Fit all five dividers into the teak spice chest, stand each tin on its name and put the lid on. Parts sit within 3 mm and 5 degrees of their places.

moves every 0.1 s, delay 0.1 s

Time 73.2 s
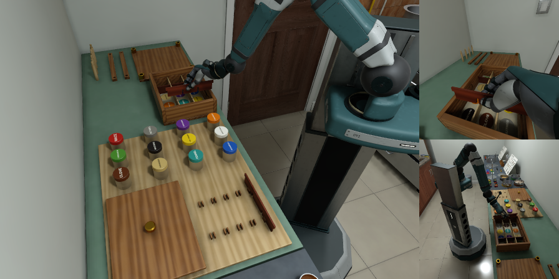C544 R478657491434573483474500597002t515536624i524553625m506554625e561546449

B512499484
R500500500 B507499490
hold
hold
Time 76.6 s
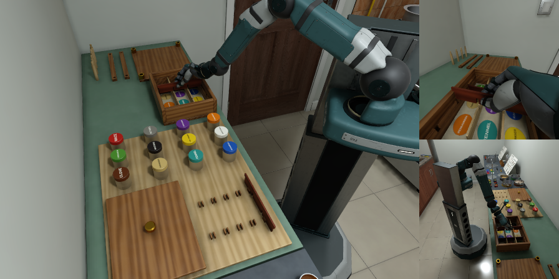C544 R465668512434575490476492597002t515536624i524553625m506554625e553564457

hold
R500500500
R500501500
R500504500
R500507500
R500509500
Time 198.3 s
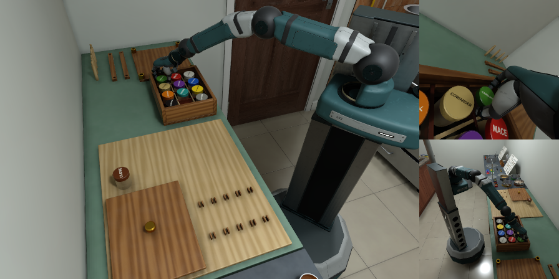C544 R444674530487598514412482545032t516514625i515578625m506544567e545587473

R500500500i500502500
hold
hold
hold
R501491499
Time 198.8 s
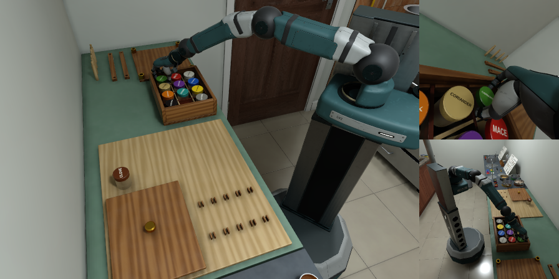C544 R444674530487598514412482545035t516512625i515580625m506544567e545587473

R500481498t500495500i500505500m500500501
R500470493500499500500m500499504
R499466485500498500500t500497500m500499505
R497477470499496499500i500502500m500499505
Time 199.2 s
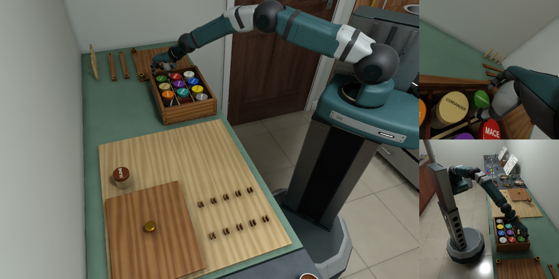C544 R444664528486598514412482544040t515508625i515584625m506544569e546576471

R495492455499494498500m500500504
R493499449499493498500
R493500448499493498500
R494500448499493498500
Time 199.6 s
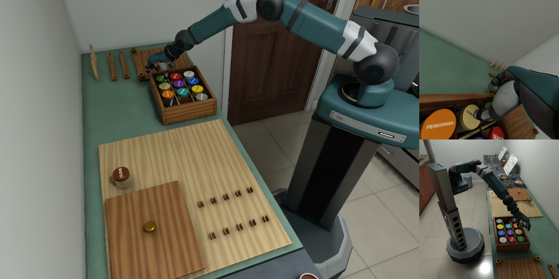C544 R442660512487598512409484537041t516508625i515585625m506543574e545569465

R494499448499492498500
R493500447499492497500
R493500447499492498500
R494500447499492498500
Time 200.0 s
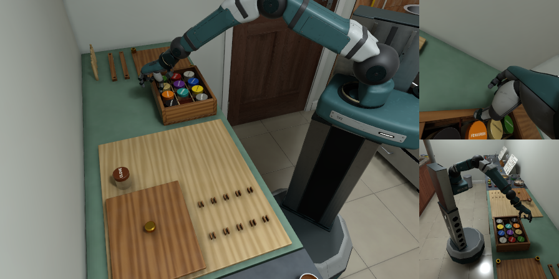C544 R439661486490599509404488525041t516508625i515585625m506543574e544563453

R494499447499492498500
R494500447499492498500
R494501447499492498500
R494500447499492498500
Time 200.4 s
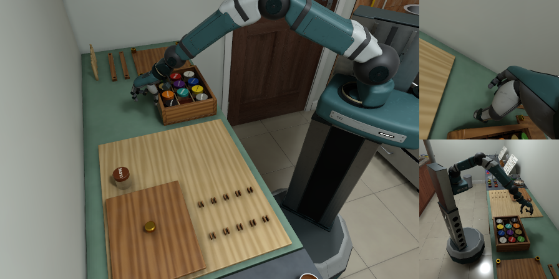C544 R437660463491599507401490513041t516508625i515585625m506543574e542561444

R494499447499492498500
R493499447500492498500
R494500446500492498500
R494500447500492498500
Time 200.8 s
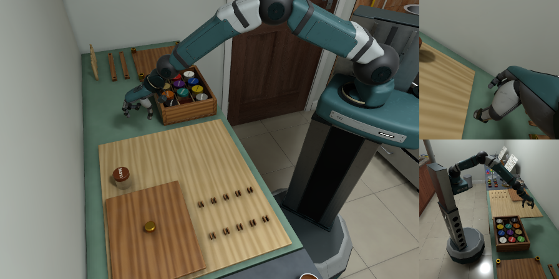C544 R434660440494600506400494500041t516508625i515585625m506543574e541562434

R494501447500492498500
R494500447500492498500
R494500447500492498500
R494500447500493498500
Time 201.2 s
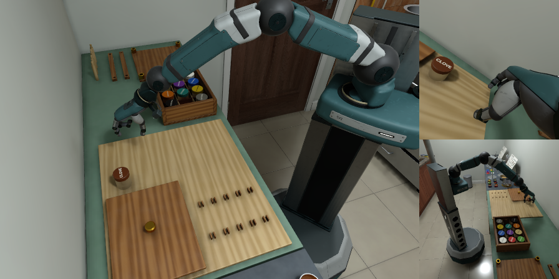C544 R432660420496600505401496490041t516508625i515585625m506543574e539565427

R494500448500493499500
R495502450500493499500
R496505455500494499500
R497510470500496499500
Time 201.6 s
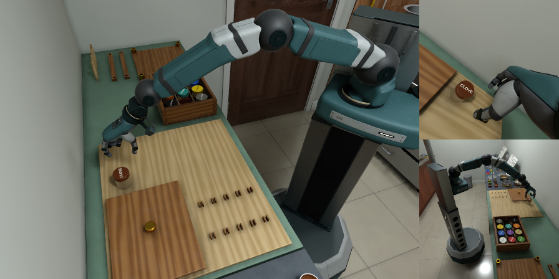C544 R430661396498600505403499477041t516508625i515585625m506543574e537574416

R498514486
R500509496
R501503498
hold
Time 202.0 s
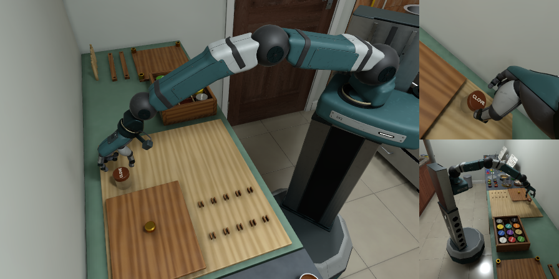C544 R429665390499600505403500475041t516508625i515585625m506543574e536578414

R500500500
R500501501
R500508501
R500516500t500504500i500496500
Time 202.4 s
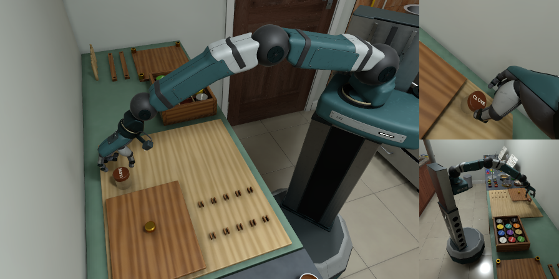C544 R429666390499600505403500475041t516508625i515585625m506543574e536579414

R499518500t500503500
R499516500t500504500i500497500
R500509500t500503500i500497500
R501503500t500501500i500499500
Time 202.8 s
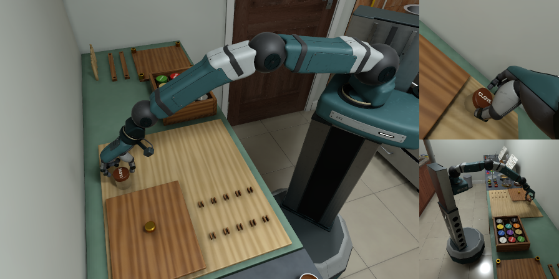C544 R429673390499600505403500475036t516511625i515581625m506543574e535583414

Rt500502500i500496500
Rt500504500i500495500
Ri500495500
Rt500504500i500499500
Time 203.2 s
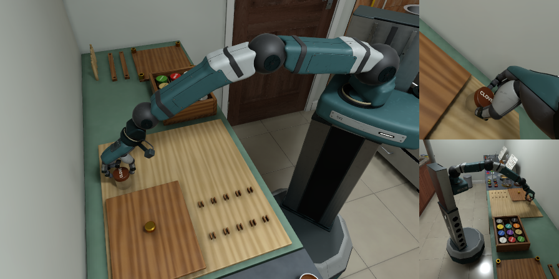C544 R429673390499600505403500475032t515514625i515578626m506543574e535583414

Rt500503500i500496500
R500499500t500504499i500494499m500500497
R500491500
R500481500t500506499i501493499m500500497
R500467500i501495500m500500497
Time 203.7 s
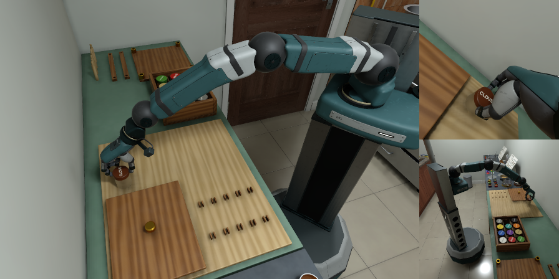C544 R429670390499600505403500475030t515514624i515576625m506544571e536580414

R501457501m500500497
R505456509500501500500m500500497
R509462520500503500500
R515477533500505499500
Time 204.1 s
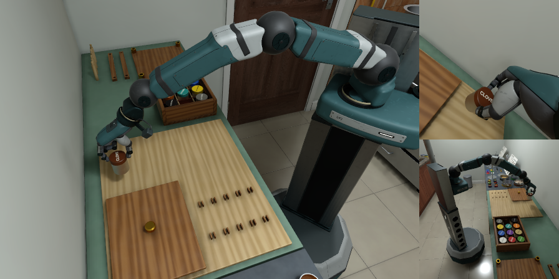C544 R431652394498600505403499477030t515515624i515576626m506544567e540566416

R520493543500506499500
R522499546500506499500
R523500547500507500500
R522500548500507500500
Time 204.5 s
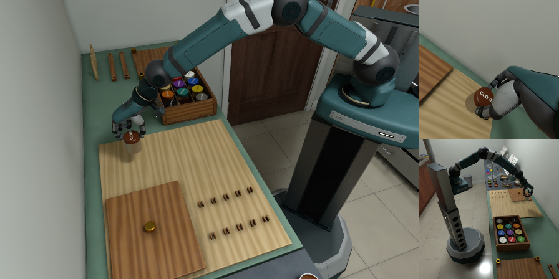C544 R440650414499600505401499486030t515515624i515576626m506544567e545553424

R522499549500507499500
R522499548500508499500
R522500548500508499500
R522500549500508499500
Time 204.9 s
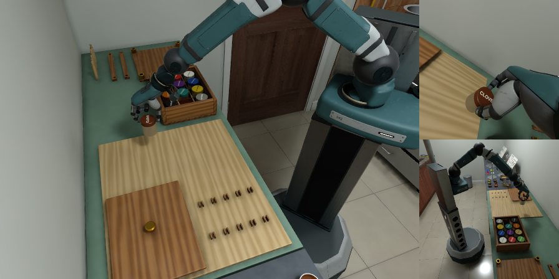C544 R450650434500600505400500498030t515515624i515576626m506544567e551546433

R522500549500508500500
R522499549500508500500
R523499548500509499500
R523500548500509500500
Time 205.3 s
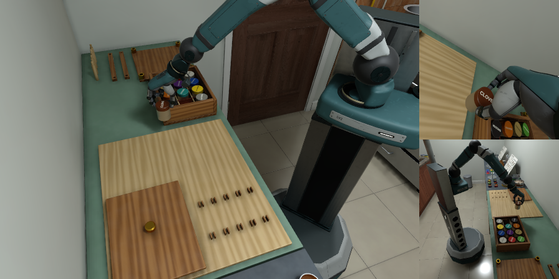C544 R460650455501600504401500512030t515515624i515576626m506544567e556541441

R522500549500509500500
R522500549500509499500
R523500549500509499500
R522500546501509500500
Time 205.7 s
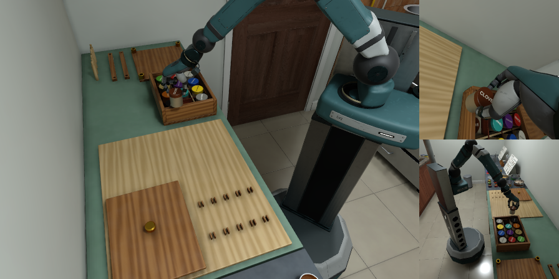C544 R469650476501600504403500526030t515515624i515576626m506544567e560539449

R520501542501508500500
R514506529500505500500
R507511515500503500500
R503509507
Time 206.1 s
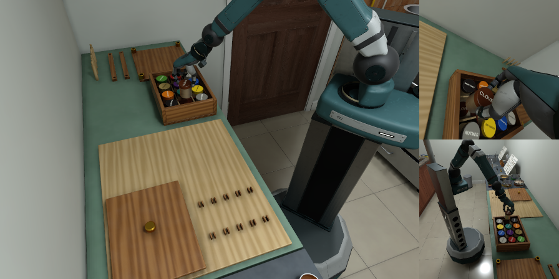C544 R475652488501600504406500534030t515515624i515576626m506544567e562538453

hold
hold
hold
R499506500
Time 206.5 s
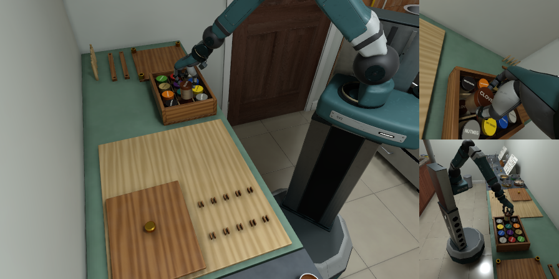C544 R476654489502600505406500534030t515515624i515576626m506544567e561540455

R499514500
R500524500
R500530500
R500530500
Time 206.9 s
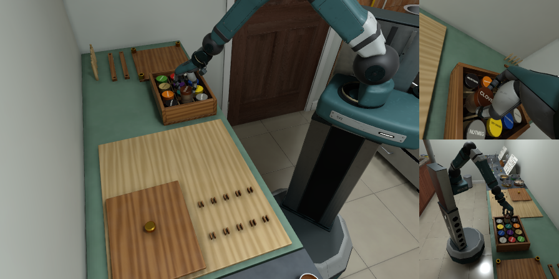C544 R475663489502600504406500534030t515515624i515576626m506544567e557545457

R500526500t502506500i500494499m500501499
R501519500
R501513500t501504500i500495499
R500506500t499502500i500499500m500499500
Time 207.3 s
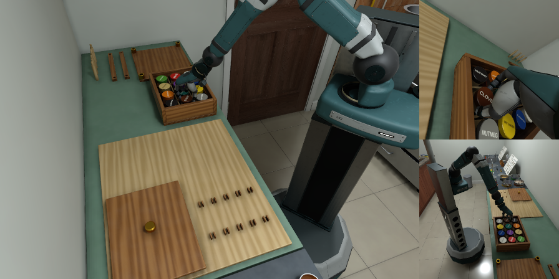C544 R475672489502600504406500534031t516515624i515576626m506544566e553550458

Rt499499499i501502500m500499501
Rt499497499i501504500
Rt499497500
Ri500502500
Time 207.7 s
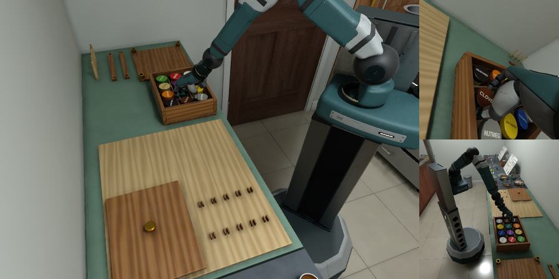C544 R475673489502600505406500534035t515511624i516580626m506544567e553551458

Rt500501500i500502500m500500503
Ri499501500m500500505
Rm500500505
Rm500500504
hold
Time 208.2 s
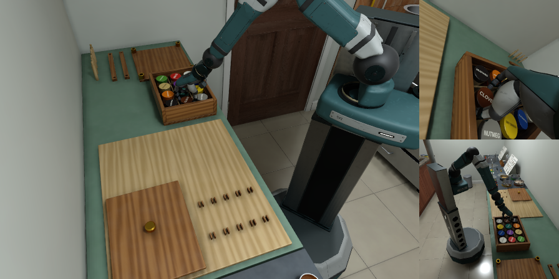C544 R475673489502600505406500534034t515513624i515581626m506543572e553551458

R500499500
R500494500
R500488500
R500482500
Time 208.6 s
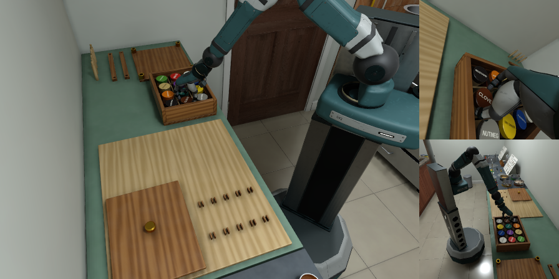C544 R475670489502600505406500534034t515513624i515581626m506543574e554549458

R500478500t500500501
R501481500
R501486500
R500493500
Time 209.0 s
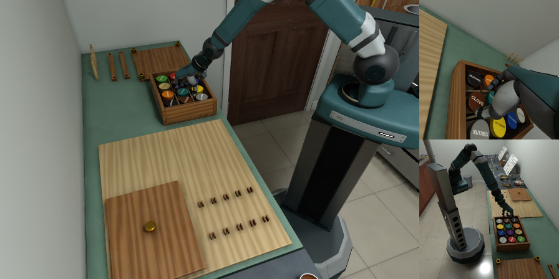C544 R475662489501600505406500534034t515513625i515581626m506543574e557544456

hold
hold
R500500500t500499500i500501500m500500501
Rt500494501i502507501m499501512
Rt500485500i505515501m498513534
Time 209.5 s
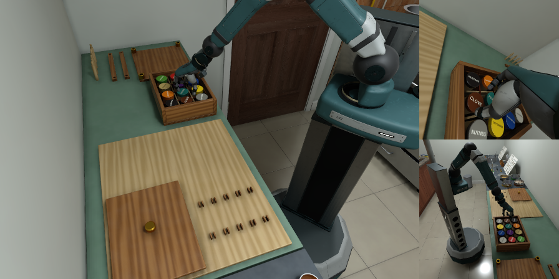C544 R475662489502600505406500534037t515511625i515583626m506543577e557544456

Rt500479499i507521499m499544547
Rt500481498i506514499m501558537
Ri504509498m502548516
Ri502504499m502526502
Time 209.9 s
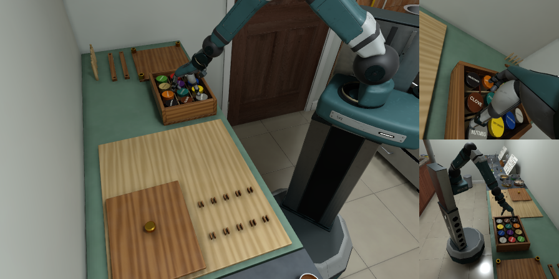C544 R475662489502600505406500534091t515491624i522602625m505590626e557544456

hold
hold
R500500499t500502501i500499501m500499500
R499500491500498500500t500518502i500488501m500488500
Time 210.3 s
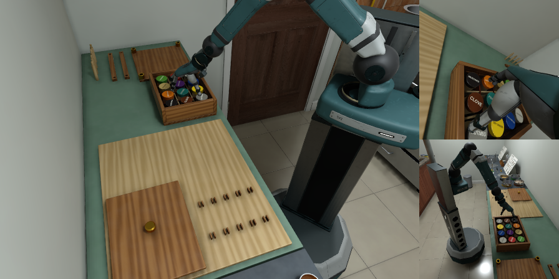C544 R475662489502600505406500534096t515488623i523605625m507606626e557544456

R498500481500497500500i500487501
R496499468500495500500t500513500i500488500m500489500
R495499458500493500500t500509500i501490500m500489500
R494500452499492500500t499511500i501489500m500488500
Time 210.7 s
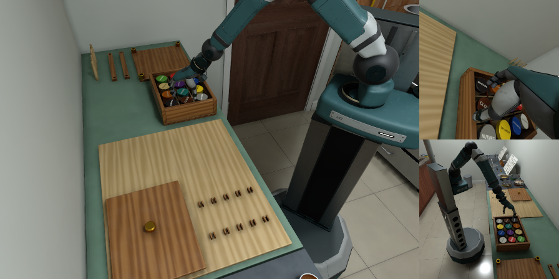C544 R474661476501600505404500527069t516506625i524589626m506591626e557542451

R493501448499491500500t500506500i500489500m500488500
R493501447499491500500t500503500i500496500m500495500
R494500447499491500500t500502500i500496500m500495500
R494500447499491500500m500496500
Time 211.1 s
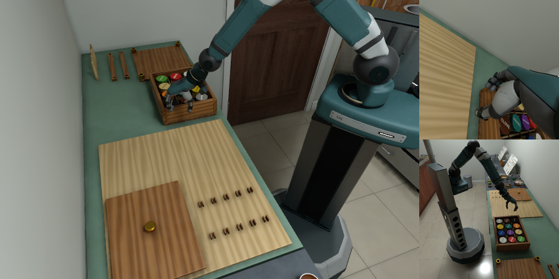C544 R471662454501600504401500513052t515513625i524580626m506581626e555541441

R493500447499491500500t500503500
R493500447499490500500i500498499m500498499
R494500446499490500500t500505499i500497499m500497499
R494500446499491500500t500501500i499500500m500500499
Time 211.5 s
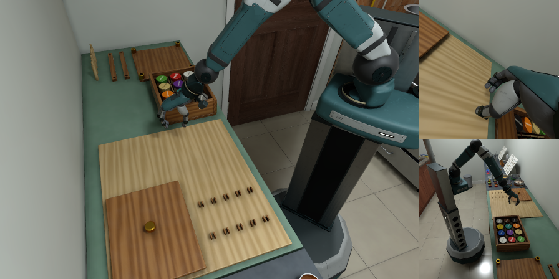C544 R469662431500600503400500499045t515516625i524576625m506576625e554542432

R494500447499491500500i500501501m500501501
R494500447499491500500
R494500447499491500500m500501500
R494500446499491500500
